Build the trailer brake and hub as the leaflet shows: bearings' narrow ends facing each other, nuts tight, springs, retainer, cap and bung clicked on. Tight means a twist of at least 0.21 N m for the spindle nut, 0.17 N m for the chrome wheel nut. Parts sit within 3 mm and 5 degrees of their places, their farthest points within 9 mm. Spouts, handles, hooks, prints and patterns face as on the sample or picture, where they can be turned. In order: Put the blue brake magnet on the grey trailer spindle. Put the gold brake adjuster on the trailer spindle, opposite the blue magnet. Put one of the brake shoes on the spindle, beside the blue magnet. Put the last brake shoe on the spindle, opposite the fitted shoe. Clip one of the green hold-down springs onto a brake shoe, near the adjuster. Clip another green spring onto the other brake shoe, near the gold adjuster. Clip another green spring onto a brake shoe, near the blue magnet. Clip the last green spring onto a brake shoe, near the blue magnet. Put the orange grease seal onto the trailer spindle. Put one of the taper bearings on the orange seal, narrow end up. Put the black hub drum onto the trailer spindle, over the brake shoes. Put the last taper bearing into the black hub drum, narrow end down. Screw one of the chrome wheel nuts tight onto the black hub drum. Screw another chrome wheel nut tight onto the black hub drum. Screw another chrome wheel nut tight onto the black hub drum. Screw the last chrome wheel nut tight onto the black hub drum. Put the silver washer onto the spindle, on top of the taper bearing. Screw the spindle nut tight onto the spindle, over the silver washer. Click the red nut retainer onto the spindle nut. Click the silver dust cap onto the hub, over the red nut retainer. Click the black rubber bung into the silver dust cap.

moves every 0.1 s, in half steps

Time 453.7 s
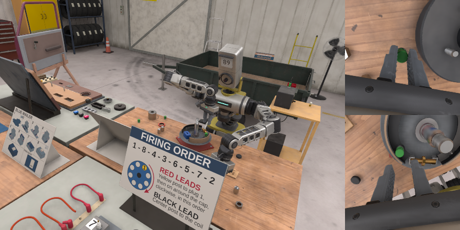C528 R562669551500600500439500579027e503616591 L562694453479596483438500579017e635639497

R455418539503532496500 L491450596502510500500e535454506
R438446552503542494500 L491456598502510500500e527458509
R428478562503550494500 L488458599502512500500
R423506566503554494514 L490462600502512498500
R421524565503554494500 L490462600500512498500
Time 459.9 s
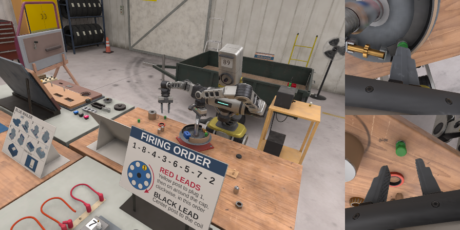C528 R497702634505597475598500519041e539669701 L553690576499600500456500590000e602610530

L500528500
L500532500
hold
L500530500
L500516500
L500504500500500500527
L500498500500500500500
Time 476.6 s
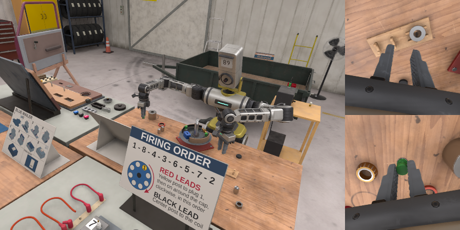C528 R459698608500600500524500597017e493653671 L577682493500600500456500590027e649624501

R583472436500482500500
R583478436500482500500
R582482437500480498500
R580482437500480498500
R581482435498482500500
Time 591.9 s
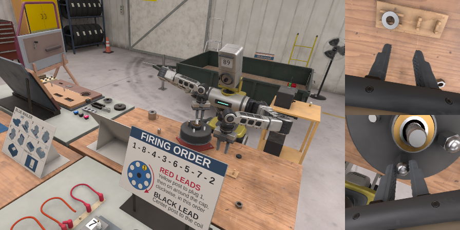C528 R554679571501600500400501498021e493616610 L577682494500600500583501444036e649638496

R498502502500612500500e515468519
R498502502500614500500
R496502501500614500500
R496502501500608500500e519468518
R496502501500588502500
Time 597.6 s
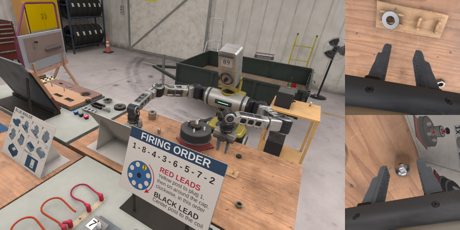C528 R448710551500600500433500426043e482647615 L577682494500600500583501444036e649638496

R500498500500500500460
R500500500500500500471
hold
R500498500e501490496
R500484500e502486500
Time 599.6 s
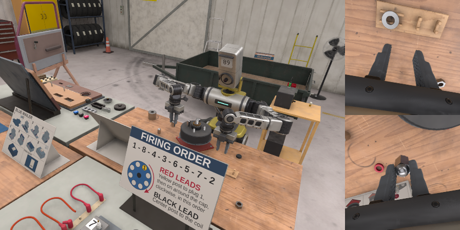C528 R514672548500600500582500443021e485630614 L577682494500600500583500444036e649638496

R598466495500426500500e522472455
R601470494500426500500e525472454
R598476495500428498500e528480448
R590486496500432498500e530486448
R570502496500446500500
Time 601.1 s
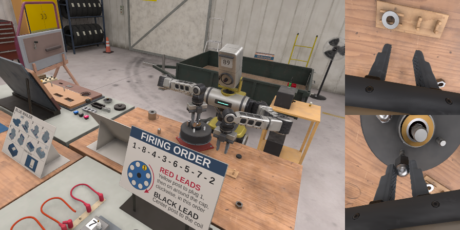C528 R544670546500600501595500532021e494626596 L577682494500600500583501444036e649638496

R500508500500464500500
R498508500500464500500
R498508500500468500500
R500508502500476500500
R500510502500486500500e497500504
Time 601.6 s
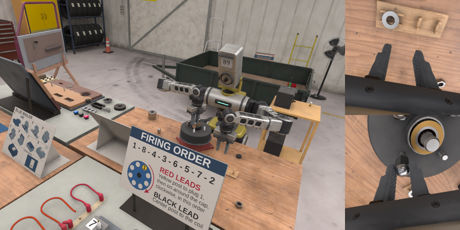C528 R544673546500600500582500557021e493629595 L577682494500600500583501444036e649638496

R500514500500494500500
R500520498
R500524500
R500522500
R500516500
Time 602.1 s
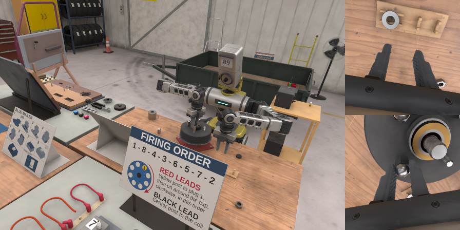C528 R544678546500600501581500558021e492631595 L577682494500600500583501444036e649638496

R500508500
R500504500
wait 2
R498502500500526500500
R498500500500554500500
R498500500500582500500
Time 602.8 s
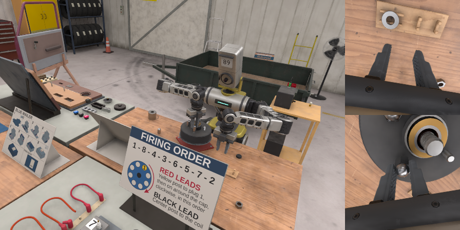C528 R544678546500600501591500542021e492631596 L577682494500600500583501444036e649638496

R498500500500602500500e505476509
R498500500500608500500
R498500500500610500500
R500500500500612500500e507476507
R500500500500610500500
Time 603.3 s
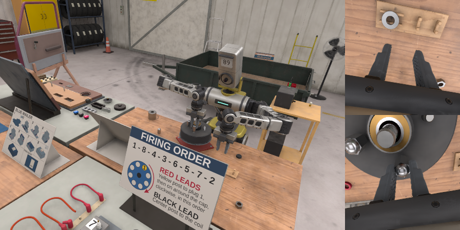C528 R544678546500600501583500445021e493625598 L577682494500600500583501444036e649638496

R500500500500610500500
R500500500500610500500e509474508
R500500500500610500500
R500500500500610502500
R500500500500610500500e513474508
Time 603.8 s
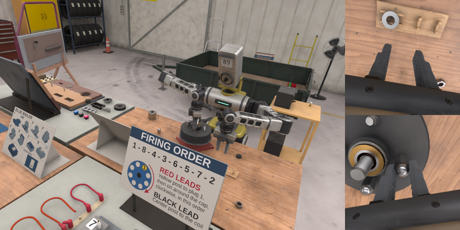C528 R544679546500600500494500400021e495619600 L577682494500600500583501444036e649638496

R500500500500610500500
R500500500500610502500
R500500500500610502500e517470507
R500500500500610500500
R500500500500610502500e521468508
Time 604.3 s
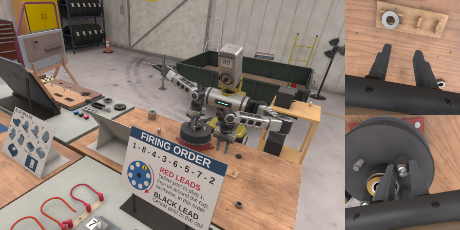C528 R544679546500600500410500456021e499611602 L577682494500600500583501444036e649638496

R500500500500610502500
R500500500500610500500e523468506
R500500500500610500500
R500502500500610502500
R502502500500610500500e533466506
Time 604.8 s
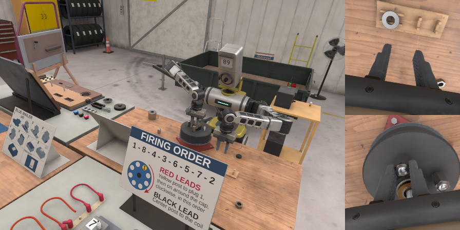C528 R544679546500600500417500556021e506603604 L577682494500600500583500444036e649638496

R502502500500610500500
R502502500500610500500
R502502500500610500500e522482502
R502502500500610500500e506498499
R502502500500606500500
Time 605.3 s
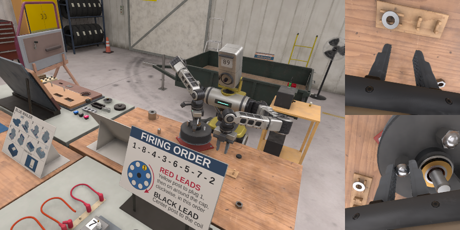C528 R544679546500600500507500600021e513597605 L577682494500600500583500444036e649638496

R502502498500586500500
R502502498500562500500
R500500500500534500500
hold
hold
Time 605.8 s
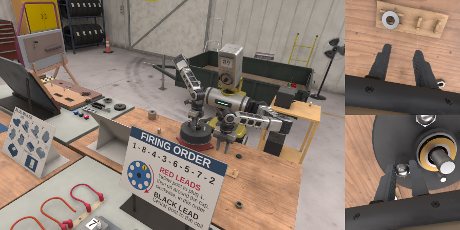C528 R544679546500600500554500584021e517593606 L577682494500600500583501444036e649638496

R500502500500500500510
hold
hold
hold
R500498500500494500500
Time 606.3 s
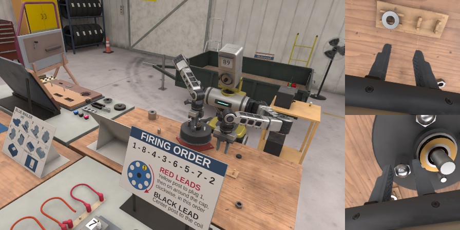C528 R544679546500600500554500584031e517594606 L577682494500600500583501444036e649638496

R500492498500472500500
R500488498500448500500
R500492500500420500500
R500498502500398500500
R500500502500390500500
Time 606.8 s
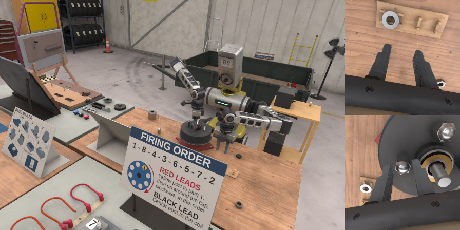C528 R544677546500600500498500600031e510598605 L577682494500600500583501444036e649638496

R500500500500388500500
R500500498500388500500
R500500498500388500500
R500502500500388500500e479528492
R500502500500388500500
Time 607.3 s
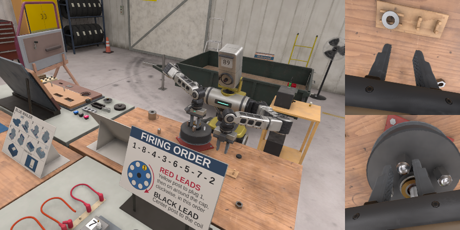C528 R544677546500600500411500546031e502608603 L577682494500600500583501444036e649638496

R500500500500388500500
R500500500500390500500
R500500500500390500500e485524493
R500500500500388500500
R500500500500388500500
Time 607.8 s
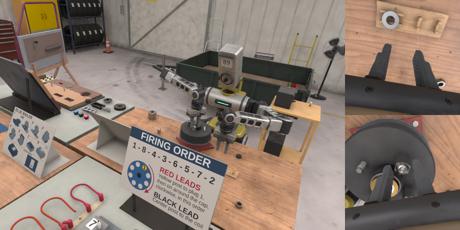C528 R544677546500600500417500445031e497616601 L577682494500600500583501444036e649638496

R500500500500388500500
R500500500500388500500e491522492
R500500500500388500500
R500500500500388500500
R500502500500388500500e494522491
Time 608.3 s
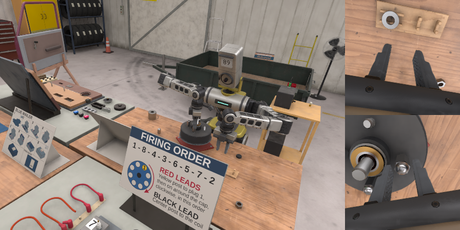C528 R544677546500600500508500400031e494623598 L577682494500600500583501444036e649638496

R500502500500388500500
R500500500500388502500
R500502500500388500500
R500504500500390500500e497518493
R500504502500406500500
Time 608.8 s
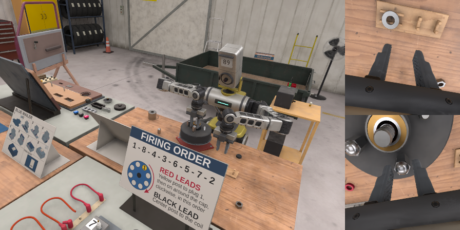C528 R544678546500600500591500459031e492630596 L577682494500600500583501444036e649638496

R500504500500428500500
R500504500500456500500
R500502500500478502468
hold
hold
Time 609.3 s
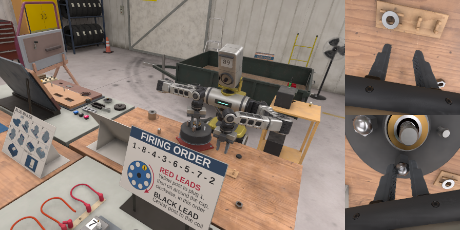C528 R544678546500600500600500496021e492632595 L577682494500600500583501444036e649638496

R500502500
R500502500500504500500
R500502500500526500500
R500502500500554500500
R500502500500582500500e503482507
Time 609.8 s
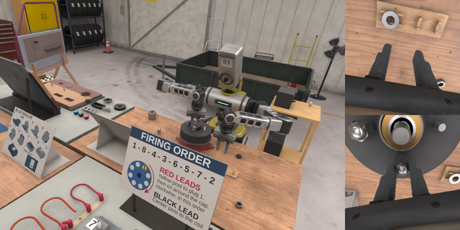C528 R544678546500600500597500476021e492631595 L577682494500600500583501444036e649638496

R500502500500602498500
R500502500500612498500
R502502500500614500500e505476509
R502502500500612500500
R502502500500612498500
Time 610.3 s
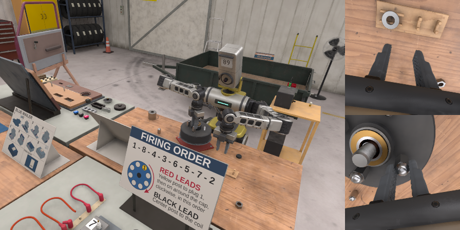C528 R544678546500600500530501404021e494625597 L577682494500600500583500444036e649638496

R502502500498612500500e506476509
R502502498498612500500
R500504498498612500500
R500502498498612500500e510474510
R500502498498612500500
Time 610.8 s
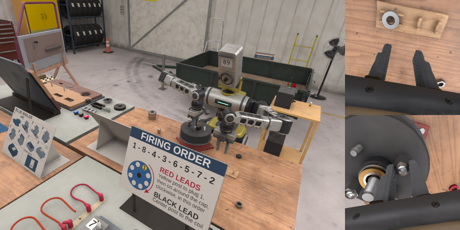C528 R544678546500600501430500428021e496618599 L577682494500600500583500444036e649638496

R500504498498612500500
R500504498498612500500e515470509
R500504498498612500500
R500504498498612502500
R500504498500612502500
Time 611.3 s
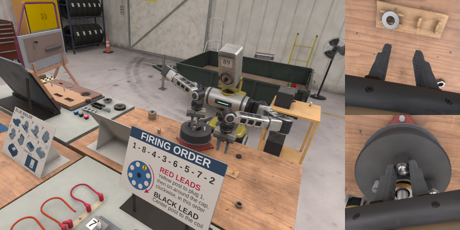C528 R544678546500600500404500526021e500611602 L577682494500600500583500444036e649638496

R500504498500612502500e525466509
R500504500500612502500
R500504500500612502500
R500504500500612502500
R500504500500612502500e535462506
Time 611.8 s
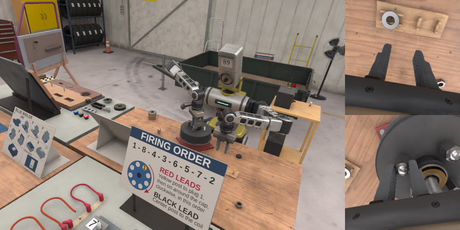C528 R544679546500600500477500597021e506603604 L577682494500600500583501444036e649638496

R500504500500612502500
R500504500502612500500
R500504500502608500500
R500504500502590502500
R500504502500564502500
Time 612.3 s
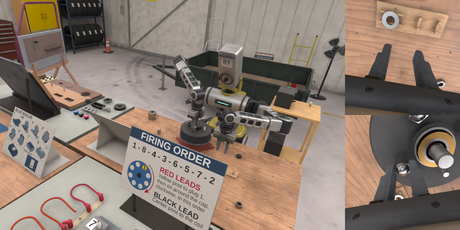C528 R544679546500600500569500572021e517594605 L577682494500600500583500444036e649638496

R500504502500534500500
hold
hold
R500504500502498500510
hold
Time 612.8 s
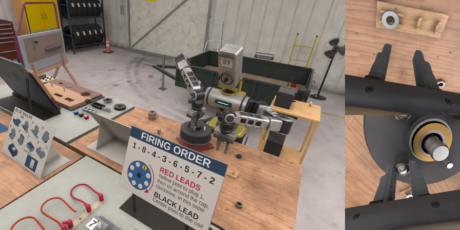C528 R544679546500600500579500561031e518593606 L577682494500600500583501444036e649638496

R500502500
hold
R500498500500496500500
R500492500500474500500
R500488500500446500500
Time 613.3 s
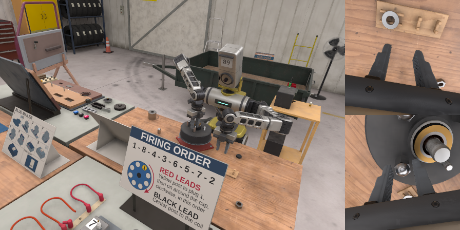C528 R544678546500600500574500567031e517593606 L577682494500600500583501444036e649638496

R500492500500418500500
R500498500500398500500
R500500500500390500500
R500500500500390500500e468530494
R500500500500390500500
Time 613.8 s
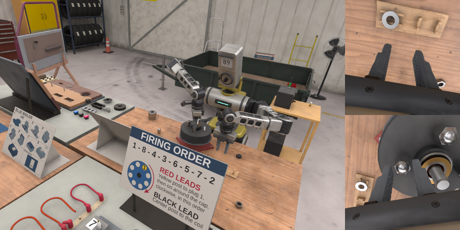C528 R544677546500600500490500599031e508601605 L577682494500600500583501444036e649638496

R500500500500388500500
R500502500500388500500
R500502500500388500500e477528492
R500500500500388500500
R500500500500388500500
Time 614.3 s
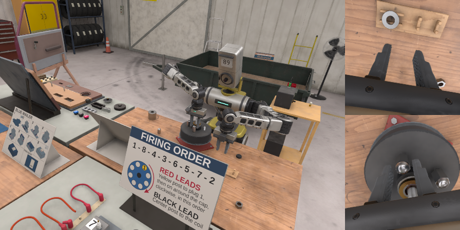C528 R544677546500600500408500539031e501610602 L577682494500600500583501444036e649638496

R500500500500388500500
R500500500500388500500e485526493
R500500500500388500500
R500500500500388500500
R500500500500388500500
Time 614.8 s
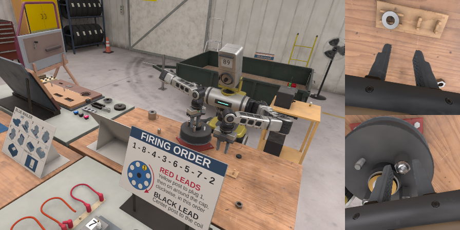C528 R544677546500600500422500438031e496618600 L577682494500600500583501444036e649638496

R500500500500388500500e493522493
R500500500500388500500
R500500500500388500500
R500502500500388500500e494522491
R500502500500388500500
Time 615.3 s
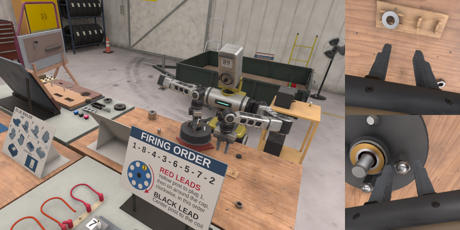C528 R544677546501600500517500401031e493625598 L577682494500600500583501444036e649638496

R500502500500388502500
R500504500500392500500
R500504500500408500500e497516493
R500506500500428500500
R500504500500454502500
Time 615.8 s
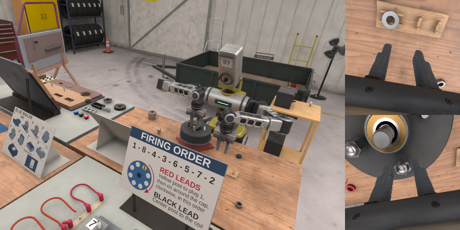C528 R544678546500600500588500453031e492630596 L577682494500600500583501444036e649638496

R500502500500478500468
hold
hold
R500500500500500500500
R500500500500504500500
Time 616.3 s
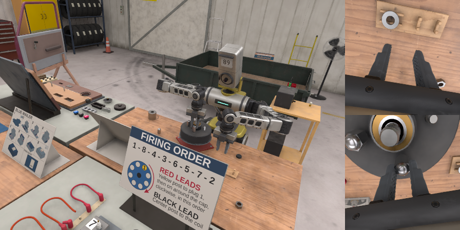C528 R544678546500600500592500462021e492631596 L577682494500600500583501444036e649638496

R500502500500526500500
R500502500500554500500
R500502500500584500500e505482505
R500502500500604500500
R500502500500612500500
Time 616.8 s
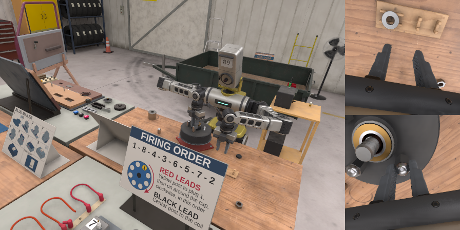C528 R544679546500600500546500411021e493628597 L577682494500600500583501444036e649638496

R500502500500614498500e506474509
R500502500500616500500
R502502500500616500500
R500502500498614498500
R500502498498614500500e508474510
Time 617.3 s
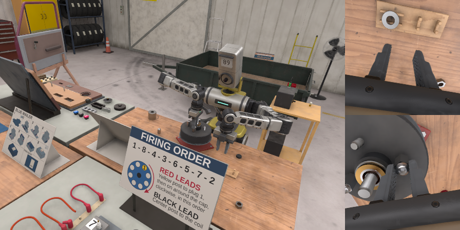C528 R544679546500600500442500419021e495621599 L577682494500600500583501444036e649638496

R500502498500616500500
R500502498498616500500
R500502498498614500500e514470511
R500502498498614500500
R500502498498616500500
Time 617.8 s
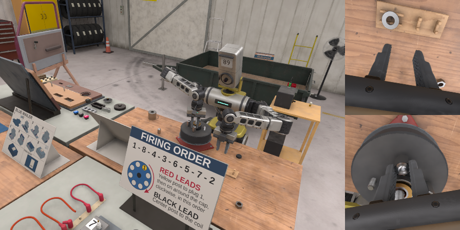C528 R544679546500600500401500515021e498613601 L577682494500600500583501444036e649638496

R500502498498616500500
R500502498498614500500e523466508
R500502498500614500500
R500502500500614502500
R500502500500614502500
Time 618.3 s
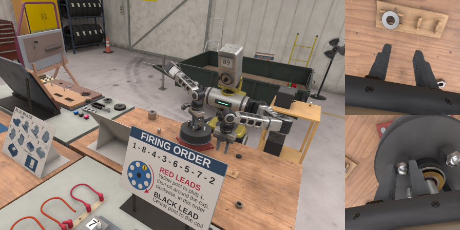C528 R544679546500600500467500595021e504605603 L577682494500600500583501444036e649638496

R500502500500616502500
R500502500500616502500e537464509
R500502500500614502500
R500502500500610502500
R500502500500590500500
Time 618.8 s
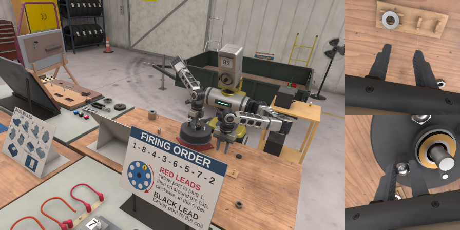C528 R544679546500600500567500575021e513596605 L577682494500600500583501444036e649638496

R500502500500564500500
R500502500500534500500
R500502500500512500500
hold
hold
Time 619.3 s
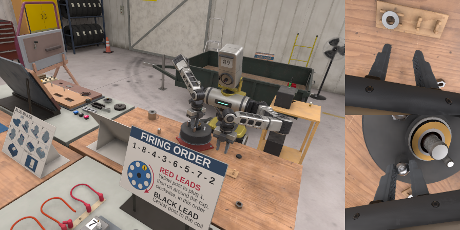C528 R544679546500600500582500557021e517594606 L577682494500600500583501444036e649638496

R500502500500498500510
hold
R500500500500494500500
R500494500500472500500
R500488500500446500500
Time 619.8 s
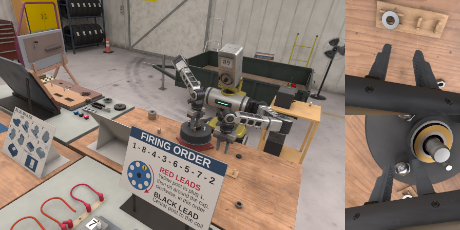C528 R544678546500600500572500569031e516594606 L577682494500600500583501444036e649638496

R500492500500418500500
R500498500500396502500
R500500500500388502500e469528492
R500500500500388500500
R500500500500388500500
